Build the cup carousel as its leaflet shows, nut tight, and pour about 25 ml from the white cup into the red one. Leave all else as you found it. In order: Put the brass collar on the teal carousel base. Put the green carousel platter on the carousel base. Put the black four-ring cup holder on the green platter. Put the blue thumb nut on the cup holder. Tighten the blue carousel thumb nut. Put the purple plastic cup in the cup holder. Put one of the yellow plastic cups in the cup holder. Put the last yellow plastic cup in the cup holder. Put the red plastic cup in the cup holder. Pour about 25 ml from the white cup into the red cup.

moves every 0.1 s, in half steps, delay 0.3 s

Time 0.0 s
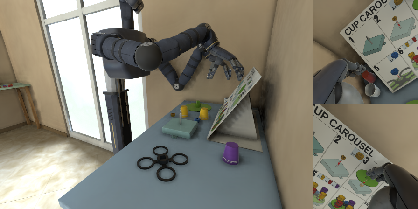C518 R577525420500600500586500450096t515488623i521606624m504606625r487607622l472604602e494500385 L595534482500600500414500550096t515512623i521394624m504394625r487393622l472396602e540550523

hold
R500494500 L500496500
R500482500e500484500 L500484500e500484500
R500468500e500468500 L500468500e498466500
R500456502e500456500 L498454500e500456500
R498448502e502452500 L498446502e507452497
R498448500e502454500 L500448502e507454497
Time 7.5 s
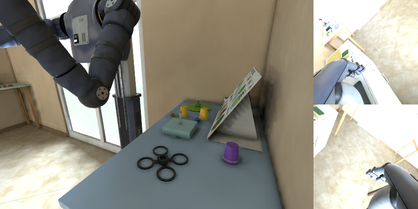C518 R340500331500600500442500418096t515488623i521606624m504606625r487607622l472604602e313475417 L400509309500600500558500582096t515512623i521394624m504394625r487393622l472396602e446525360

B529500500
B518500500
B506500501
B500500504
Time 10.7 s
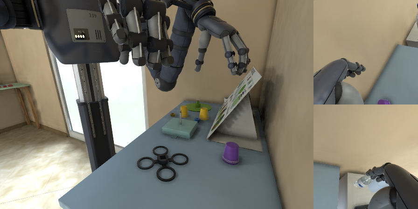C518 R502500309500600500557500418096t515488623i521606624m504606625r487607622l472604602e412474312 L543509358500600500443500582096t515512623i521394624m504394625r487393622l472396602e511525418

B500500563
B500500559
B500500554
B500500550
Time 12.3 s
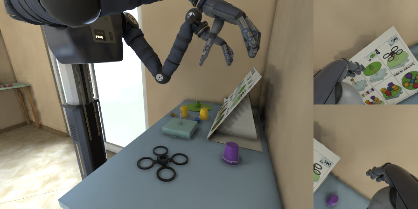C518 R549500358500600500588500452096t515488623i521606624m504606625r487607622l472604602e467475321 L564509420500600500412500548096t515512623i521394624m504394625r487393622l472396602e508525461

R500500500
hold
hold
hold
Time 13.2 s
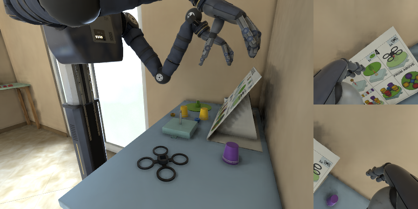C518 R549500358500600500588500452096t515488623i521606624m504606625r487607622l472604602e467475321 L565509420500600500412500548096t515512623i522395624m504394625r487404623l472400605e508525460

Lr502506471l504516459
Lr500501491l500499481
Lr500500494l501499493
R490502496 L495504503500496500500t500493501i500510501m500507500
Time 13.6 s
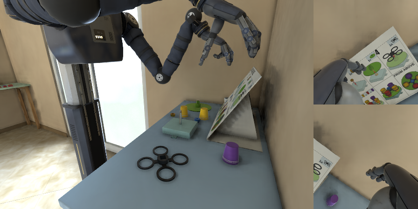C518 R549500358500600500588500452096t515488623i521606624m504606625r487607622l472604602e467475321 L565509420500600500412500548096t515512623i524395624m506394625r490460572l478462567e508525460

R472508487500496500500 L486514512500488500500t500488501i500515501m500512500r500500497e493510527
R452516473500494500500 L474524520500480500500t500488501i500514500m500512500e487518549
R430520461500490500500 L465536528500470500500t500487500i500511500m500512500e479522563
R417526455500488500500 L458542531500464500500t500488500i500512500m500512500e472522568
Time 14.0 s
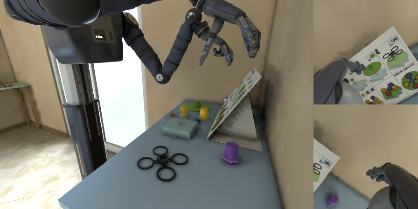C518 R548500358500600500588500453096t515488623i521606624m504606625r487607622l472604602e465475319 L564510421500600500411500545094t515508624i524401625m506398625r490460566l479461560e508526463

R413528454500488500500 L456546533500464500500t500487500i500512500m500512500e462524556
R415528455502490500500 L457546535500464500500t500489500i500505500m500512500
R415526455502490502500 L457546535500464500500t500496500i500504500m500505500
R415528455500488502500 L457546535500464502500t500497500m500505500
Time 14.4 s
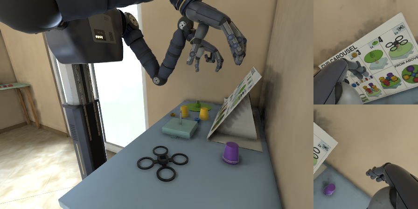C518 R530506348501600500592499461096t515488623i521606624m504606625r487607622l472604602e447480307 L555519428500600500402500520058t515490624i524420625m506416625r490460566l479461560e501531476

R415528455500488502500 L457546535502462502500t500501500i500501500m500501500
R415528453500488500500 L458544533502462500500t500493499i500504499m500505499r500500499l500500499
R415528453500490500500 L458544533502464500500t500499500i500501500m501501500r500500499l500501500
R422524458500490500500 L457546535500464500500t500493499i500504499m500504499l500500499
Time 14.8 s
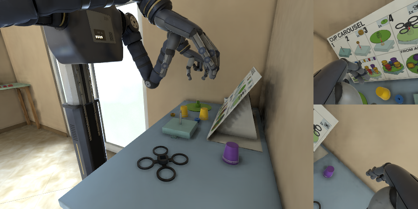C518 R511512338500600500595500469096t515488623i521606624m504606625r487607622l472604602e423480299 L545529436500600500400500492047t515485624i524423625m506423625r490460566l479461560e488537481

R438518469502492502500 L457546535500464500500t500501500i500499500m500499500r500500501l500500501
R461512481502494502500 L457546535502464500500r500500501
R485506491500498500500 L459546535502464500500e440502518
L461548536500462502500e440500516
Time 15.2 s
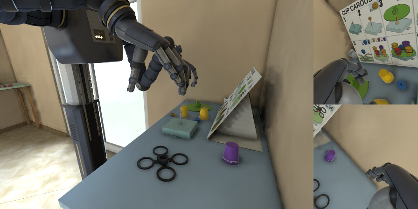C518 R496517329501600500597499475096t515488623i521606624m504606625r487607622l472604602e399475297 L537538443500600499405500468040t515481624i524426625m506426625r490460565l479461559e473540485

L459548535500462502500
L462556532502466500500
L467574525502472500500
L476582518500480500500
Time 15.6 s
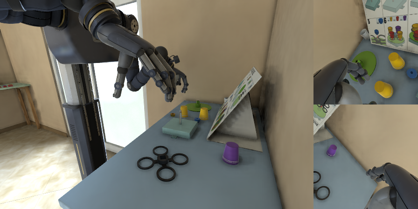C518 R493518328500600500597500477096t515488623i521606624m504606625r487607622l472604602e396473297 L528549450500600499418500442043t515482624i524424625m506424625r490460566l479461560e458540488

L490572508e469492517
L500548502e489496514
L500522500
hold
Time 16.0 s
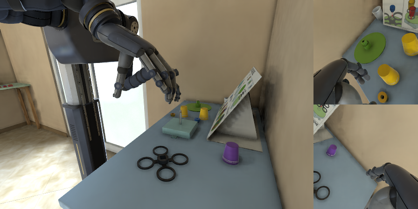C518 R492518327500600500597500477096t515488623i521606624m504606625r487607622l472604602e396473297 L522566455500600500430500428043t515482624i524424625m506424625r490460566l479461560e447538491

hold
hold
hold
L502516500
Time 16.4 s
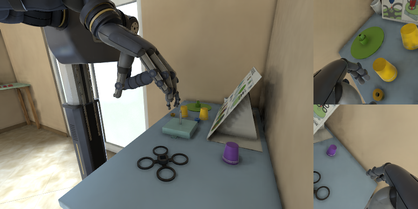C518 R493518327500600500597500477096t515488623i521606624m504606625r487607622l472604602e396473297 L522569455500600500430500428043t515482624i524424625m506424625r490460566l479461560e446538492

L502534502
L500538502
L500536500
L500532500e506498511
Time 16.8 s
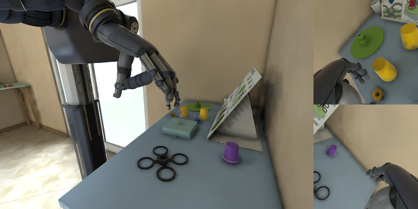C518 R493518327500600500597500477096t515488623i521606624m504606625r487607622l472604602e396473297 L522572455500600500430500428043t515482624i524424625m506424625r490460566l479461560e446538492

L500526500e511498516
L500514502e508500510
Le503500505
hold
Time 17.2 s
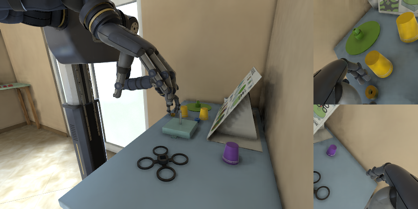C518 R493518327500600500597500477096t515488623i521606624m504606625r487607622l472604602e396473297 L522579455500600500430500428043t515482624i524424625m506424625r490460566l479461560e446538494

Lt500496500i500503500m500503500
Lt500488500i500511500m500511500
R500500500 Lt500495501i500505501m500505501
L500500500t500492499i499503500m500503499r500500499l500500499
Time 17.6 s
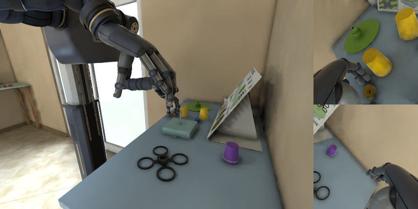C518 R493518327500600500597500477096t515488623i521606624m504606625r487607622l472604602e396473297 L522580455500600500430500428043t515482624i524424625m506424625r490460566l479461560e447538495

Lt500499500i500502500m500502500
Lt500496500i500505500m500505500
Lm500504501
Lt500495499i500502499m500501499
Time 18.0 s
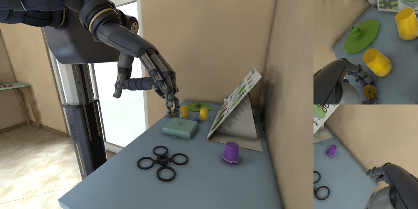C518 R493518327500600500597500477096t515488623i521606624m504606625r487607622l472604602e396473297 L522580455500600500430500428027t515473624i523431625m506431625r490460566l478461559e447538495

Lt501486496i499506498m500504498r500499498l501499498
Lt502482494i499508497m500507496r500500497
L500496500t502486496i499508498m500506498r500500497l501499497
L500478500500504500500t502486496i499509498m500508498r500500497
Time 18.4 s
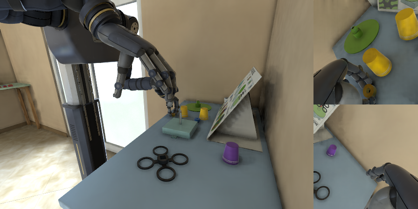C518 R493518327500600500597500477096t515488623i521606624m504606625r487607622l472604602e396473297 L522580455500600500430500428023t515472624i524434625m506434625r490460565l478461559e447538495

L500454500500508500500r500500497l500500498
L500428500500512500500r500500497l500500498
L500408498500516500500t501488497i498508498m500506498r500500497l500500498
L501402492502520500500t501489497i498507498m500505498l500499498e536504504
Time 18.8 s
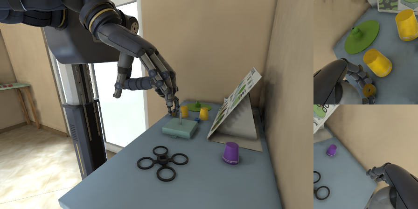C518 R493518327500600500597500477096t515488623i521606624m504606625r487607622l472604602e396473297 L522577455500600500429500430021t515470624i524434625m506434625r490460562l479460556e447537495

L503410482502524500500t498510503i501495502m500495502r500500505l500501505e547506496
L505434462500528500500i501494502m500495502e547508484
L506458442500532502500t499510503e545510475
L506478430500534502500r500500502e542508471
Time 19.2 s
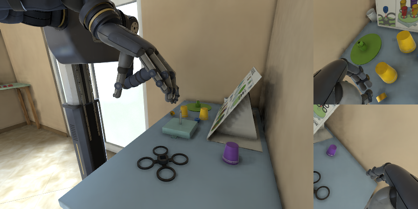C518 R492518327500600500597500477096t515488623i521606624m504606625r487607622l472604602e396473297 L522555453500600500419500442006t516461621i523441624m506439624r490460560l479460554e454538496

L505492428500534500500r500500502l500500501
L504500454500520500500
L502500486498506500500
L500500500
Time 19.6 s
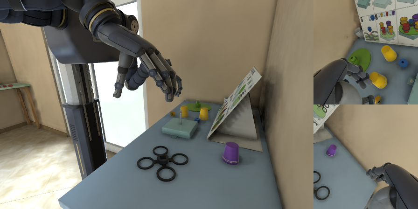C518 R493518327500600500597500477096t515488623i521606624m504606625r487607622l472604602e396473297 L523549441500600500408500461020t515470624i524436625m506436625r490460565l479461559e463540490

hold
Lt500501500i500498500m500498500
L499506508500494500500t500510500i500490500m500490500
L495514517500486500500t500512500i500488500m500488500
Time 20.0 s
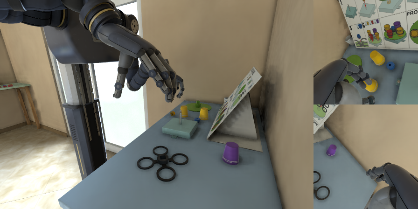C518 R492518328500600500597500477096t515488623i521606624m504606625r487607622l472604602e396473297 L523549437500600500406500467020t515471624i524436625m506436625r490460566l478461560e463540489

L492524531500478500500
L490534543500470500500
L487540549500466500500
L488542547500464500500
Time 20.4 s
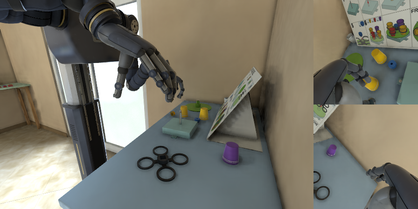C518 R493518327500600500597500477096t515488623i521606624m504606625r487607622l472604602e396473297 L523551440500600500408500460039t515480625i524426625m506426625r490460566l478461560e459540491

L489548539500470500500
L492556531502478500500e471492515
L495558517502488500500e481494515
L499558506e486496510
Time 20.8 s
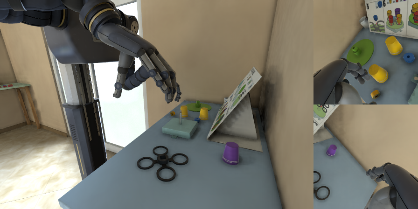C518 R492518327500600500597500477096t515488623i521606624m504606625r487607622l472604602e396473297 L520561451500600499423499437044t515483624i524424625m506423625r490460566l478461560e450538493

L500550500e491498506
L498536500
L494520497
L493508493
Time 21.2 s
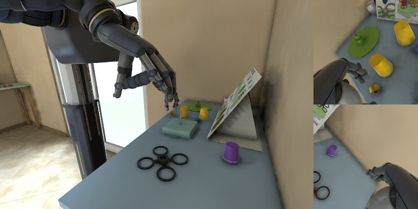C518 R493518327500600500597500477096t515488623i521606624m504606625r487607622l472604602e396473297 L519574453500600500426500432044t515483624i524424625m506423625r490460566l478461560e447537495

L492502490
L491500492
L489500492
L489500492
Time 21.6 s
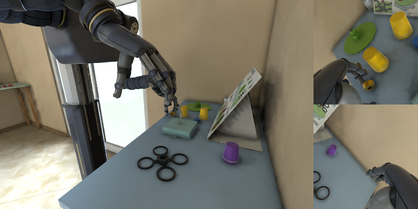C518 R492518327500600500597500477096t515488623i521606624m504606625r487607622l472604602e396473297 L518577452500600500426500433044t515483624i524423625m506423625r490460566l478461560e445537495

L494494497
L504486503
L507482505
L507482505
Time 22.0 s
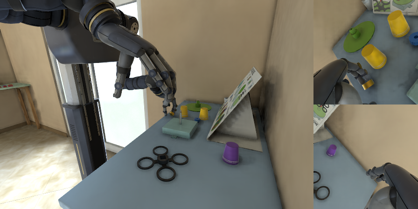C518 R492518327500600500597500477096t515488623i521606624m504606625r487607622l472604602e396473297 L516576450500600500426500433044t515483624i524423625m506423625r490460566l478461560e444537494

L505488505
L502494502
hold
hold
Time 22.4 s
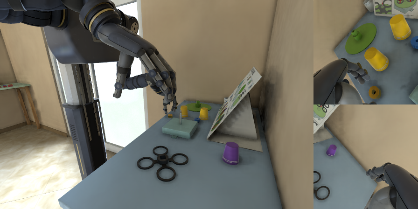C518 R493518327500600500597500477096t515488623i521606624m504606625r487607622l472604602e396473297 L517573451500600500426500433044t515483624i524423625m506423625r490460566l478461560e445537494

L500518500500498500500
L500534498
L500534498
L500526500e501498508
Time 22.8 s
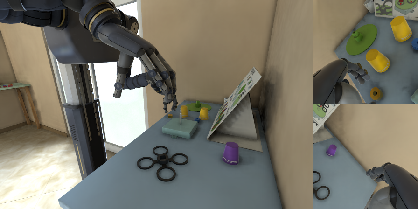C518 R492518327500600500597500477096t515488623i521606624m504606625r487607622l472604602e396473297 L517573451500600500426500432044t515483624i524423625m506423625r490460566l478461560e445537494

L500516502
hold
L500500500
Lt500494500i500504500m500504500
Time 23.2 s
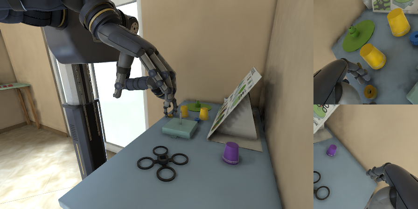C518 R493518327500600500597500477096t515488623i521606624m504606625r487607622l472604602e396473297 L517580451500600500427500432044t515483624i524423625m506423625r490460566l478461560e445537495

Lt500488500i500512500m500512500
hold
Lt501492498i500504499m500503499r500500499l501500499
Lt502481494i499508497m500507497r500500497l501500497
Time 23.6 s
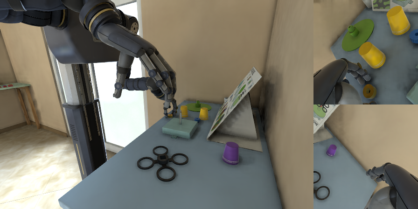C518 R493518327500600500597500477096t515488623i521606624m504606625r487607622l472604602e396473297 L517580451500600500427500432030t515475625i524431626m506431625r490460566l478461560e445537495

Lm500507497
L500496500t501480494i498512497m500511497r500500497
L500478500498504498500t502478492i498514496m499512496r500500497l500500497
L500456500498506498500t502478493m499511496
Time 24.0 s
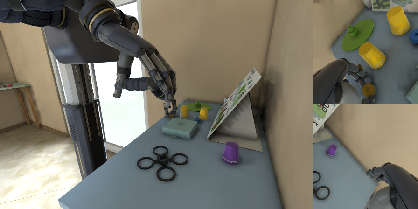C518 R493518327500600500597500477096t515488623i521606624m504606625r487607622l472604602e396473297 L517580451500600500427500432021t516469623i524433625m506433624r490460564l479461557e445537495

L500432500500510500500t502480493i499511497m499509496r500500497
L500412498502514500500t502481494i499510497m500508497r500500497l501499498e521504506
L501406494502518500500t501484495i499509498m500507497l501499498e532506502
L502410486500522502500t501486496i498508498m501506498r500499497l500499498e540508493
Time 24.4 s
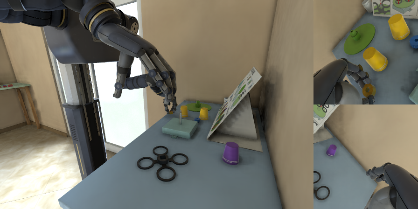C518 R493518327500600500597500477096t515488623i521606624m504606625r487607622l472604602e396473297 L517571451501600499424500435020t515470624i524434625m505434624r491460561l479461555e445537496

L506430468500526502500t501487496i498507498e546510482
L511454449500530500500t501488497m500505498l500499499
L513476437500532500500t501489497i499507498r499499499l500499499
L514490431500534500500i499506498
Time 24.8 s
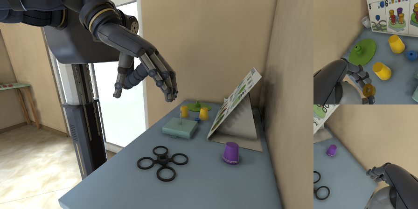C518 R493518327500600500597500477096t515488623i521606624m504606625r487607622l472604602e396473297 L518552448500600500414500449021t515470624i524434625m506434625r491459557l479460552e454539494

L514498429500534500500r499499499
L514498429500532500500i499506499r500498499
L514498429498532500500t501488497
L514498429498534500500t501487496
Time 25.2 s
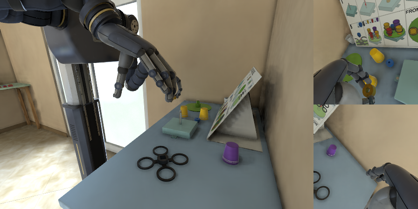C518 R493518327500600500597500477096t515488623i521606624m504606625r487607622l472604602e396473297 L522549431500600500403500475021t515470624i523434625m506434624r490458556l478459551e463540487

L514498429498534500500i499507498e539500472
L514500433498530500500t501488497e539498474
L510512453500522500500t500489497
L505524474500512500500
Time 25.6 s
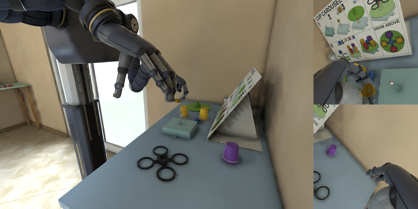C518 R492518327500600500597500477096t515488623i521606624m504606625r487607622l472604602e396473297 L525548415500600500400500500021t515470624i523434625m506434624r490457556l478459551e471541480

L502518490498506500500
hold
L500500502
hold
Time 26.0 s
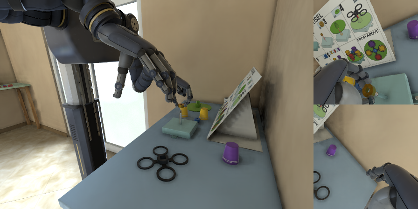C518 R493518327500600500597500477096t515488623i521606624m504606625r487607622l472604602e396473297 L526552410500600500400500509021t514470624i523434625m506434624r490457556l478459551e473540479

L500502500
L498510500
L496520501498500500500
L496526501
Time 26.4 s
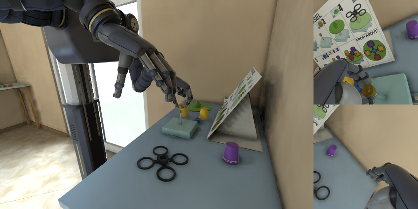C518 R493518327500600500597500477096t515488623i521606624m504606625r487607622l472604602e396473297 L526552410500600500400500509021t514470624i523434625m506434624r490457556l478459551e473540479

L498524502
L500514500e505498509
L502508500e514498511
L502504500500506500500e516498515
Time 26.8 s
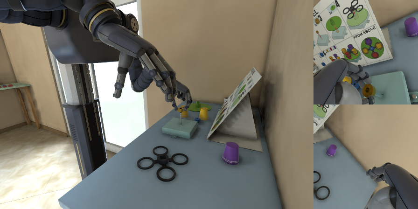C518 R492518327500600500597500477096t515488623i521606624m504606625r487607622l472604602e396473297 L525557410500600499400501509021t514470624i523434625m506434624r490457556l478459551e471540482

L500500502500512500500
L500498502500516500500
L498500502500516500500
L498500500500516500500
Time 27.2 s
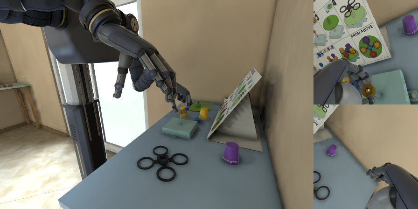C518 R493518327500600500597500477096t515488623i521606624m504606625r487607622l472604602e396473297 L526558410501600499401501513021t514470624i523434625m506434624r490457556l478459551e474540485

L498500498500516500500
L500500498500516500500
L502500500500516500500
L502500500500516502500
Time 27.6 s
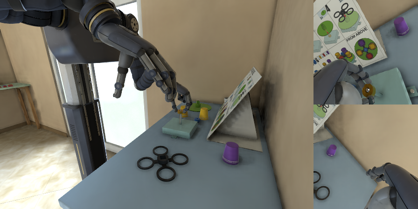C518 R493518327500600500597500477096t515488623i521606624m504606625r487607622l472604602e396473297 L525558410500600499403501526021t514470624i523434625m506434624r490457556l478459551e476539488

L502500502498516502500t502488497
L500502502498516500500
L498504502500514500500
L498502500500508500500
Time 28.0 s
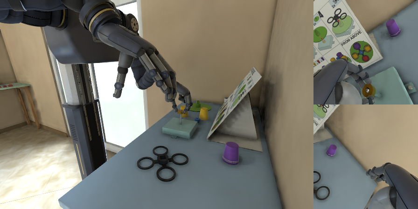C518 R493518327500600500597500477096t515488623i521606624m504606625r487607622l472604602e396473297 L526558410500600499407500537021t514470624i523434625m506434624r490457556l478459551e478538492

hold
hold
hold
L500512500
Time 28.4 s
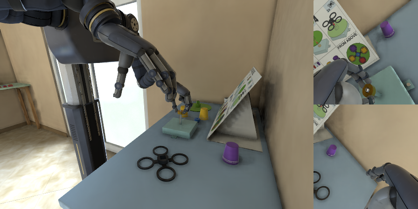C518 R493518327500600500597500477096t515488623i521606624m504606625r487607622l472604602e396473297 L525559410500600499410500544021t515470624i523434625m506434624r490457556l478459551e479537494

L500526500
L500532500
L500532502
L500532502
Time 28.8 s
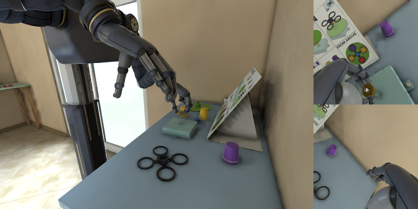C518 R493518327500600500597500477096t515488623i521606624m504606625r487607622l472604602e396473297 L525562410500600499410500544021t515470624i523434625m506434624r490457556l478459551e478537495

L500530500
L500530500
L500528500
L500518500
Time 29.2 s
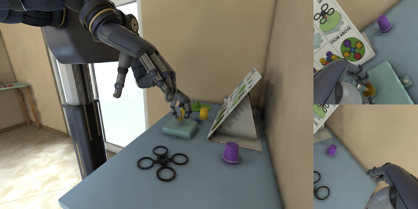C518 R493518327500600500597500477096t515488623i521606624m504606625r487607622l472604602e396473297 L525569410500600499410500544021t515470624i523434625m506434624r490457556l478459551e476537496

hold
hold
Lt501491498i500504499m500504499
Lt500497500i500502500m500501500
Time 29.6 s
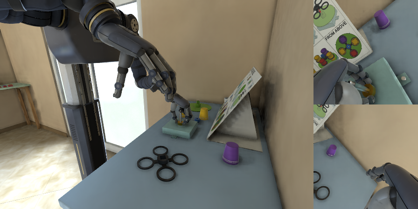C518 R493518327500600500597500477096t515488623i521606624m504606625r487607622l472604602e396473297 L525573410500600499410500544024t514472624i524433625m506433625r490457556l478459551e475537497

Lt500501500i500499500m500499500
Lt500502500i500498500m500498500
Lt500503500i500497500m500497500
Lt500504500i500496500m500496500
Lt500507500i500495500m500495500r500502504l500500503
Lt501508500r500501504l500501503
Lt501507500m500498501r500502507l501502506
Lt501503500r500500504l500502504
